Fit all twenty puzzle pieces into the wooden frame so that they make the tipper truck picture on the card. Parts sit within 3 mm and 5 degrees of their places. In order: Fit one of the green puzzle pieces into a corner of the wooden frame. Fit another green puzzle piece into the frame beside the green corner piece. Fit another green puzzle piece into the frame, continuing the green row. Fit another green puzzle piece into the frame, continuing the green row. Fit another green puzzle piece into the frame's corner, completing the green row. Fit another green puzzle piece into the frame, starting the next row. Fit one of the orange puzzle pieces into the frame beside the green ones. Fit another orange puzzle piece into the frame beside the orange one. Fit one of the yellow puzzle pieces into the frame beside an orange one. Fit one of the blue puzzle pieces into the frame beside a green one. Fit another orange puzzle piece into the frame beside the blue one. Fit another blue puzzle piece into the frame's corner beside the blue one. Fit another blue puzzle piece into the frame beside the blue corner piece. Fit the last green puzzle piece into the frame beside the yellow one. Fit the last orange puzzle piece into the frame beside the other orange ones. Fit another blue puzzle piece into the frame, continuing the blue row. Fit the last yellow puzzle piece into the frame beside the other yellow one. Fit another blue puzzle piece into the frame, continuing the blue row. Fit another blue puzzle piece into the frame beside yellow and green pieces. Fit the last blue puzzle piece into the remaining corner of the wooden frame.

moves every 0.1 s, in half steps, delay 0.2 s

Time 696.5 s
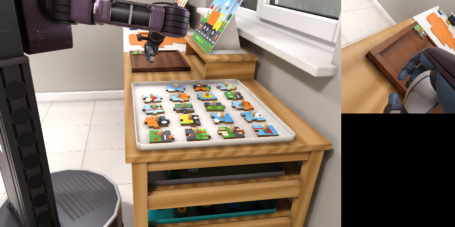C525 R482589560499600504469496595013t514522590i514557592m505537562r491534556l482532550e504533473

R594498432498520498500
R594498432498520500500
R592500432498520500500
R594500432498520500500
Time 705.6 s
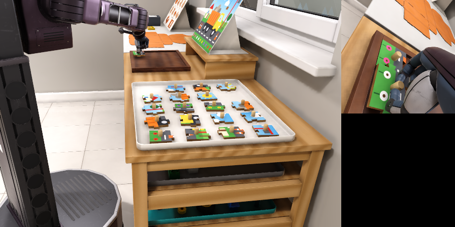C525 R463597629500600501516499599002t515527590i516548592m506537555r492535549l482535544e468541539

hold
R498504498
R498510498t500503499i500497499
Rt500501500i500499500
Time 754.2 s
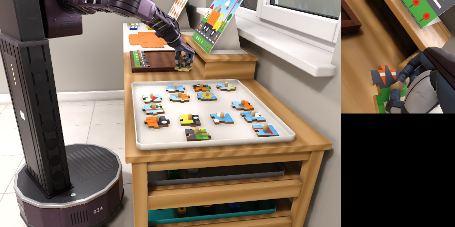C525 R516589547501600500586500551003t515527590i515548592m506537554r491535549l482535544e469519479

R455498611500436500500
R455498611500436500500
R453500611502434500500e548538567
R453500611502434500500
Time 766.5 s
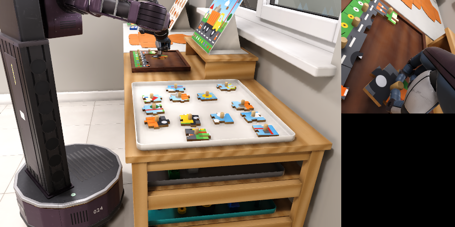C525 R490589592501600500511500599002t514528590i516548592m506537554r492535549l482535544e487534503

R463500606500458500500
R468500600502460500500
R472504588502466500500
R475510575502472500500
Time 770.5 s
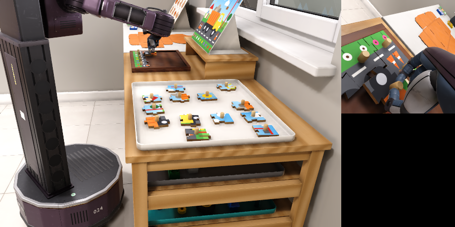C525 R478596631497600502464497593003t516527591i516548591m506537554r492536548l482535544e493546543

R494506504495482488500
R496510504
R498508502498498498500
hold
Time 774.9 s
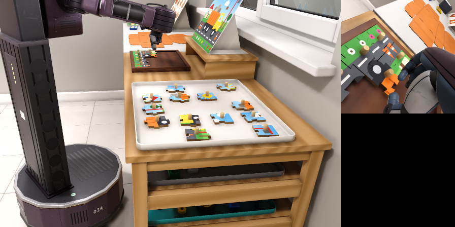C525 R482589619501600501483499599012t514522591i514557592m505536562r492534555l482533549e494540534

R531498390498556500500
R529498390500556500500
R529500390500558500500
R525500389498558500500
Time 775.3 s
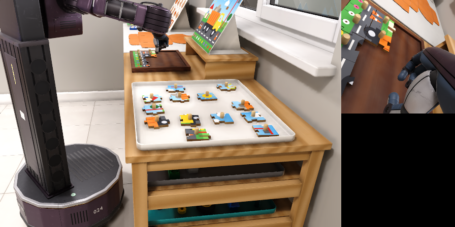C525 R489588597501600500523500597012t514522591i514557592m505536562r492534556l482533550e490537511

R523500389498558502500
R521500389500558500500
R519500387500558500500
R517498387498558500500
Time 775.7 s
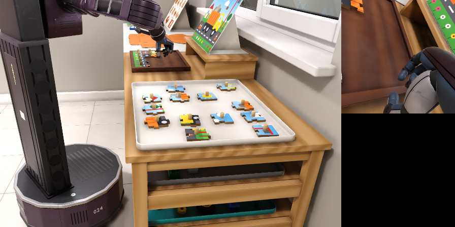C525 R495588574501600500559500580012t514522591i514557592m505536562r492534556l482533550e481530492

R515498387498558502500e439458446
R513500387500558500500e435460450
R511500388500558500500
R507500386498560500500
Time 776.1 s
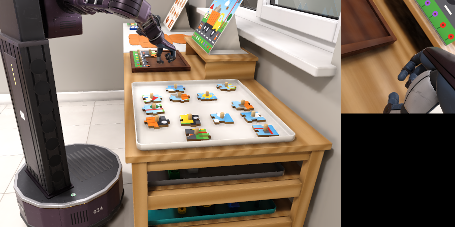C525 R499588551500600499586500550012t514522591i514557592m505536562r492534556l482533550e469520479

R505498388498558500500
R503500390498558500500
R503500386498558500500
R501498386500558500500
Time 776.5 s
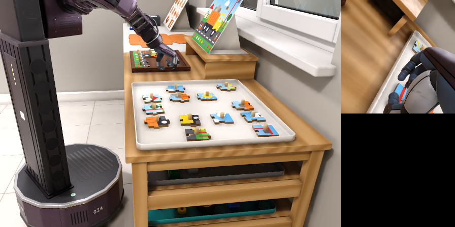C525 R500588528500600499599500512012t514522591i514557592m505536562r492534556l482533550e456512471

R497498388500558500500
R495498387498558500500
R493500387498558500500e455490487
R491498387498558500500e459494489
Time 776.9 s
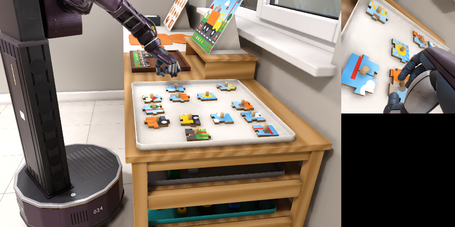C525 R500588505500600500596500471012t514522591i514557592m505536562r492534556l482533550e445507467

R489498389500558500500
R487498387500558500500
R485498389498556500500
R481500389498556500500
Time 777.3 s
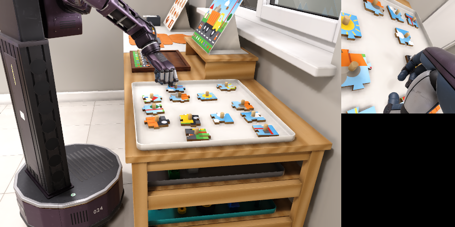C525 R499588481500600500576500435012t514522591i514557592m505536562r492534556l482533550e436505465

R481502395498554500500
R480506401498552500500
R483514417498542500500
R486522435500534500500
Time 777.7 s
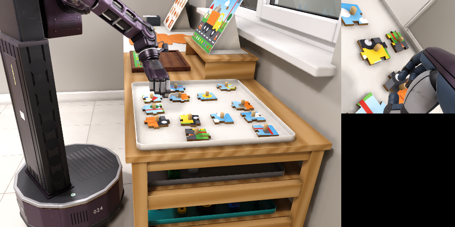C525 R495588459500600500546500411012t514522591i514557592m505536562r492534556l482533550e432503464

R491526457500522500500
R494524476498514500500
R497514492
hold
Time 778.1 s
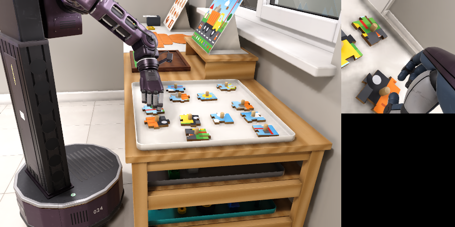C525 R492593446500600500526500403012t514522591i514557592m505536562r492534556l482533550e433506464

R500500502
hold
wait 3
R502498506
hold
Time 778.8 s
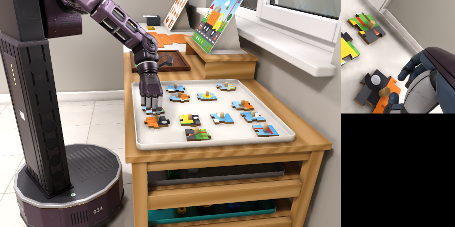C525 R492595445500600499525499403012t514522591i514557592m505536562r492534556l482533550e434507463

hold
hold
R500512500
R500526500502500500500t500502500
R502532500t500503499i500497499r500500499l500500499
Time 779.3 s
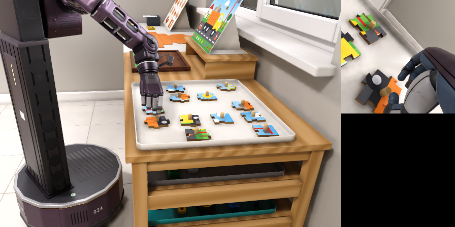C525 R492594446500600499525499403012t514522591i514557592m505536562r492534556l482533550e434507464

R500530502t500504500i500495500l501500500e512522499
R500520504t500504500e506518498
R500510504i500495500
R500504502i500495500
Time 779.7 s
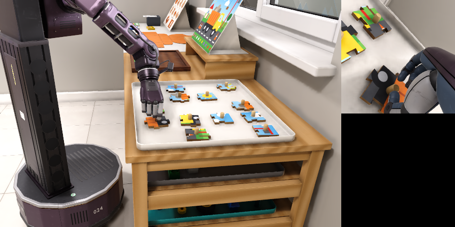C525 R493600445500600501525500403009t514524590i515555591m505536562r492534555l482533550e436510463

Rt500502500i501495500
Rt500502500i501495500
Rt500499499i500498499
Rt501502498i501497497m500500498r500500498l500500498
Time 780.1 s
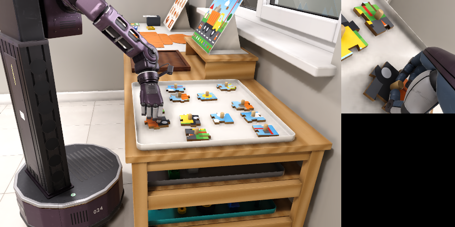C525 R492602445500600500525500403003t514527591i515550592m505536562r492534555l483533550e437512463

R500490504m500500497
R500472504t501505498i501496498r500500497l500500498
R501452512498496500500t500504499m500500497l500500498
R506440528498486500500r500500498l500500498
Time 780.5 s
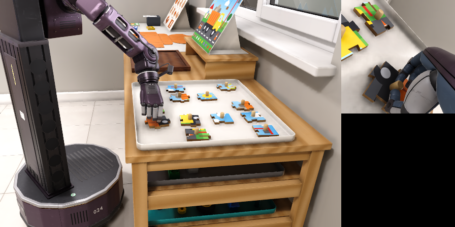C525 R493601446500600500525500403003t515527590i516548591m505537560r492534554l483533549e437511463

R514446557500472500500m500500497r500500498l500500498
R521462585500458502500r500500498l500500498
R525480608500448502500
R523492614500444500500t501504499m500501498r500501498l500501499
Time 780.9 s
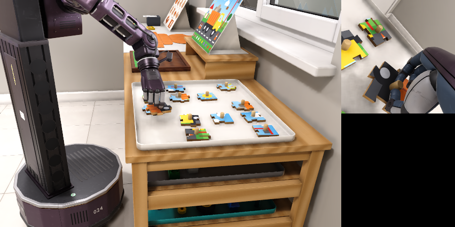C525 R494591451500600500533500406002t514527590i516548591m505537557r492534551l482533546e433505464

R521498616502442500500
R519500617502440500500
R517502617502442500500e528514504
R513502615502442500500e532516506
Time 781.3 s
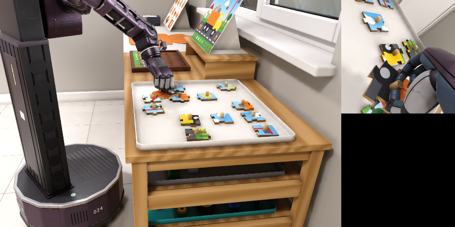C525 R498589473500600499566500425002t515528590i516548591m505537555r492535549l482534545e435504465

R511500617500440500500e534516506
R507500617500440500500
R505500617502442500500
R503500616502442500500
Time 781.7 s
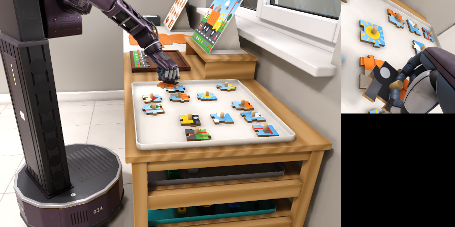C525 R501589496499600499591500458003t515528590i516548591m505538554r492535549l482534545e441506466

R501500616502442500500
R499500618500440500500
R495500616500440500500
R491500616502440500500
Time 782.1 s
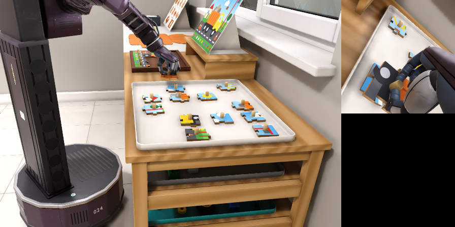C525 R502589519500600499600500498003t515528590i516548591m505538554r492535549l482534545e451510469

R487500615502442500500
R487500615502442500500
R483500617500440500500
R481500615500440500500
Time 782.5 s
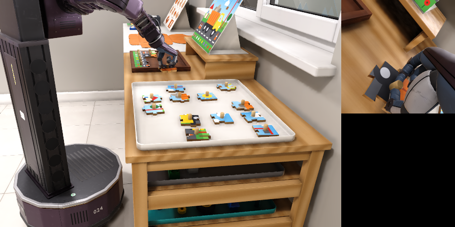C525 R500589542500600500592500539003t515528590i516548591m505538554r492535549l482534545e463515474

R479500615502440500500
R477500613502442500500
R473498613500442500500
R469500612500442500500e553542579
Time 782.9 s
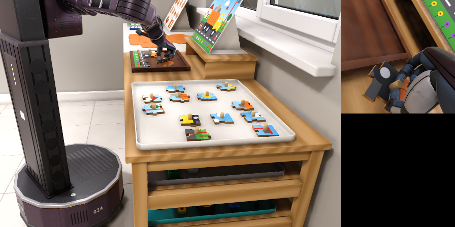C525 R496589566500600499568501573003t515528590i516548591m505538554r492535549l482534545e475525484

R467500612502442500500
R465498612502440500500
R463500608500442500500
R462500602500446500500
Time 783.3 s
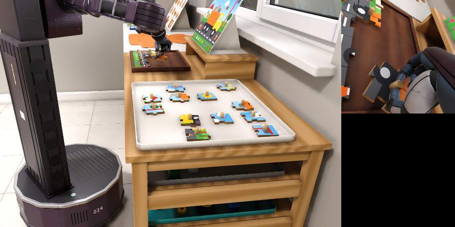C525 R491589588500600499534501594003t515528590i516548591m505538554r492535549l482534545e486534500

R464504590502452500500
R469510574502460500500
R477520553502472500500
R484524531500484500500
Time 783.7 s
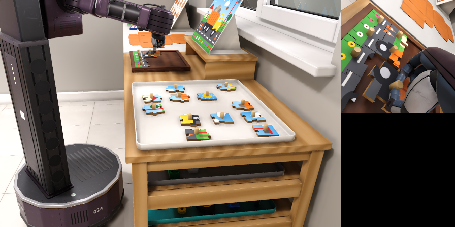C525 R483590609499600499496501600003t515528590i516548591m505538554r492535549l482534545e492540520

R491522513500492500500
hold
R498502502
hold
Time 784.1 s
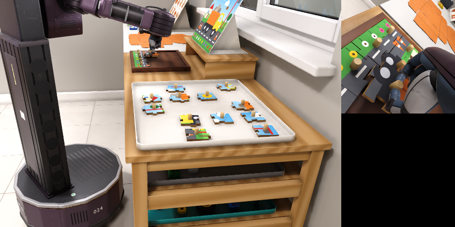C525 R480594616499600499481501598003t515528590i516548591m505538554r492535549l482534545e493543529

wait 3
R498500498
R496500498
hold
hold
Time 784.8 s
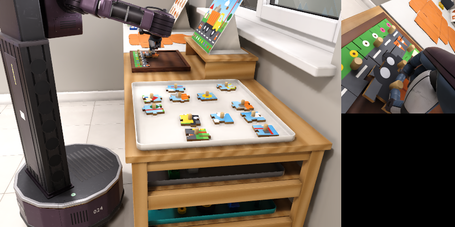C525 R480595617499600499481500598003t515528590i516548591m505538554r492535549l482534545e493543529

hold
R500502500500506498500
R500506498500510496500
R500508498t501505498i500496499r499501499l500501499
R498510500
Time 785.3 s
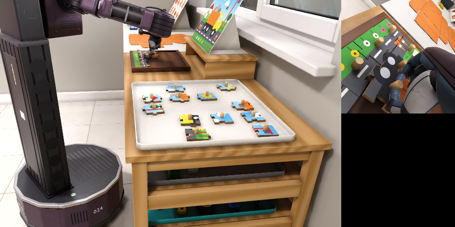C525 R480595616499600499482500598003t515528590i516548591m505538554r492535549l482534545e493543529

R500512502
R498512500
hold
R498502500
